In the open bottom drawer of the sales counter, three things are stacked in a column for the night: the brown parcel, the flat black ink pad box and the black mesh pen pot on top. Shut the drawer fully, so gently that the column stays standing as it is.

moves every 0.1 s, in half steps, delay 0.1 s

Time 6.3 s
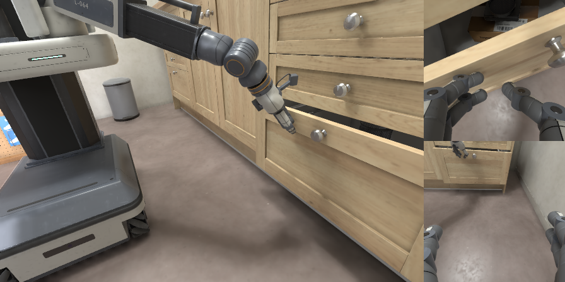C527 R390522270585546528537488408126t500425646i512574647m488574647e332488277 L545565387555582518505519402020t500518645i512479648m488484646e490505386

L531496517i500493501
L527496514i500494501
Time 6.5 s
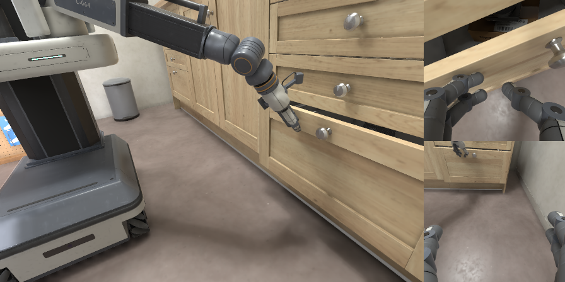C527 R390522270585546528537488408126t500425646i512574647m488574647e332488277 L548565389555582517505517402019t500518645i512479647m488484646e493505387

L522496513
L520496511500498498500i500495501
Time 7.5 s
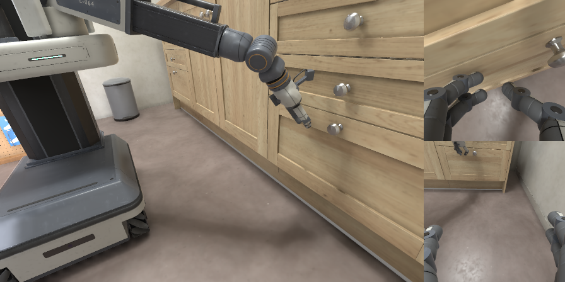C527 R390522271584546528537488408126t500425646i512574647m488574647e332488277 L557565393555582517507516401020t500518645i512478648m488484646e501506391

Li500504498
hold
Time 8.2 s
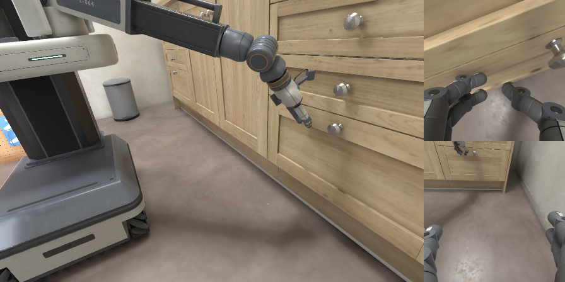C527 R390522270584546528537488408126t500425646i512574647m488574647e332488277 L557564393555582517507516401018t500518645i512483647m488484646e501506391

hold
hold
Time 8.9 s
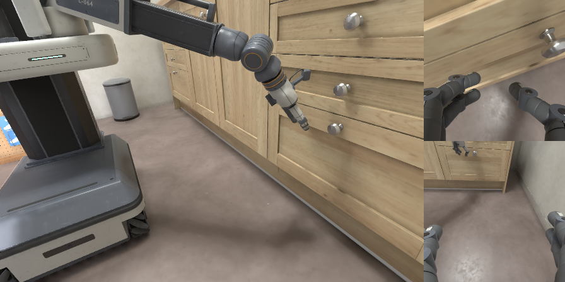C527 R390522270584546528537488408126t500425646i512574647m488574647e332488277 L552564391554583516506515401042t500531645i512471647m488471647e497504389

L416470469497500509500t500528500i500472500m500473500
L414460472498500511500t500527500i500472500m500473500
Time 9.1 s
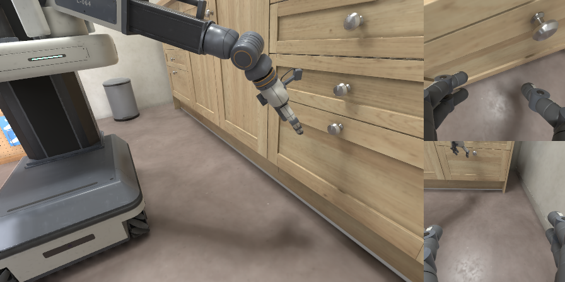C527 R390522270584546528537488408126t500425646i512574647m488574647e332488277 L544562388552584515506514401075t500547646i512455647m488455647e491502388

L417456477496498511500t500519499i500484500m500484500
L428454481497500509500t500510499i500489499m500489499
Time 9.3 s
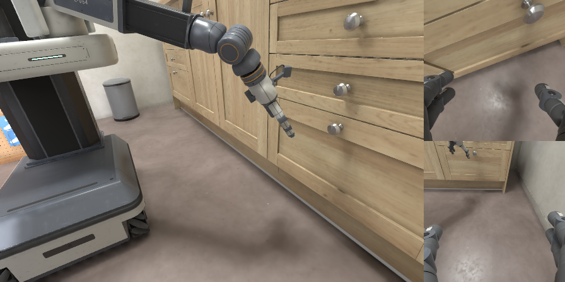C527 R390522270584546528537488408126t500425646i512574647m488574647e332488277 L533557384549586515506514401119t500569646i512432648m488433647e481495385

L441458485497500509500
L458468491
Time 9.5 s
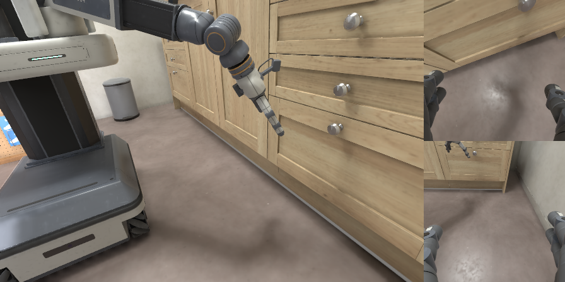C527 R390522270584546528537488408126t500425646i512574647m488574647e332488277 L528554383547587514506513401126t500574645i512429647m488429647e478493385

L473476494499500504500m500499500
L486486498498500502500
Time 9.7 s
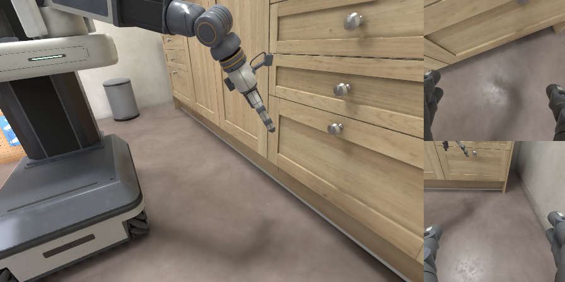C527 R390522270585546528537488408126t500425646i512574647m488574647e332488277 L523551382545588513505512401126t500575645i512426647m488426646e474489385

hold
L500498500
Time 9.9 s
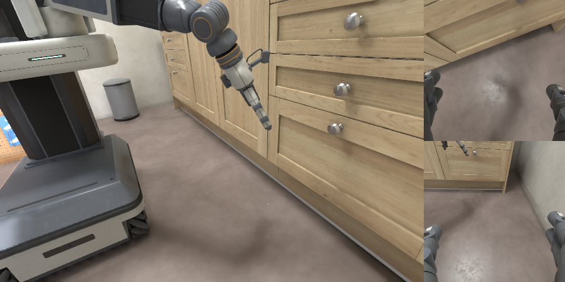C527 R390522270585546528537488408126t500425646i512574647m488574647e332488277 L521549382544589513505512401126t500575645i512426647m488426646e473488385

hold
hold
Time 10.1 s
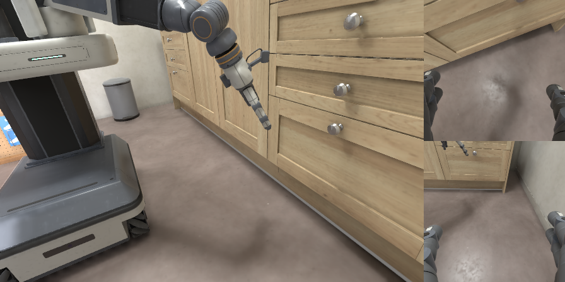C527 R390522270585546528537488408126t500425646i512574647m488574647e332488277 L521549382544589513505512401126t500575645i512426647m488426646e473488385

hold
hold
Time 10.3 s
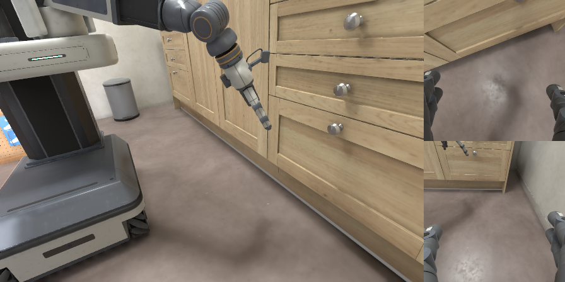C527 R390522270585546528537488408126t500425646i512574647m488574647e332488277 L521549381544589513505512401126t500575645i512426647m488426646e473488385

hold
hold
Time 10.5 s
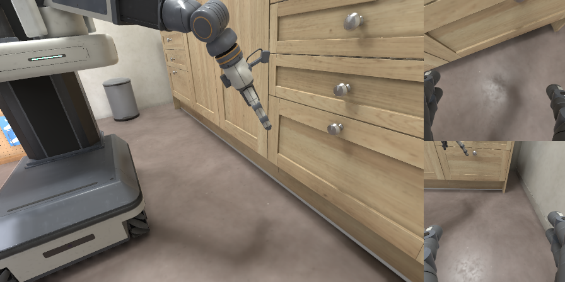C527 R390522270585546528537488408126t500425646i512574647m488574647e332488277 L521549381544589513505512401126t500575645i512426647m488426646e473488385

hold
hold
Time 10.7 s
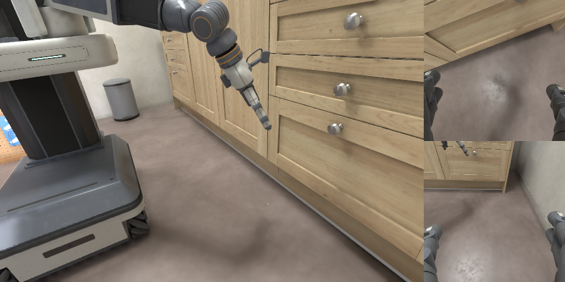C527 R390522270585546528537488408126t500425646i512574647m488574647e332488277 L521549381544589513505512401126t500575645i512426647m488426646e473488385

hold
hold
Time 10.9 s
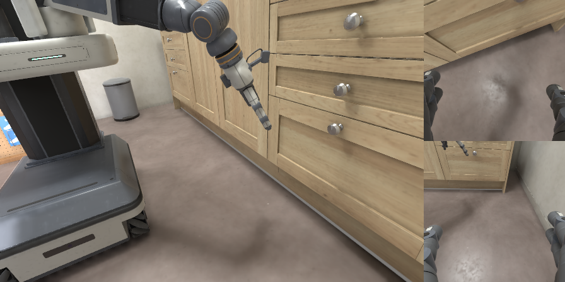C527 R390522270585546528537488408126t500425646i512574647m488574647e332488277 L521549381544589513505512401126t500575645i512426647m488426646e473488385

done
